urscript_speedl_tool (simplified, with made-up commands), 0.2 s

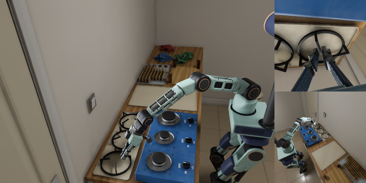R -125 976 923, -46 88 -7, 11 -2 -99, 13. Base. Camera 1886, -3 51 86, 100 5 0

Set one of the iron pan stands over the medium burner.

speedl(in_tool([0.000, 0.000, 0.000, 0.00, 0.00, 0.00]), a=5)
rq_move(255)
set_base([0.000, 0.000, 0.00])
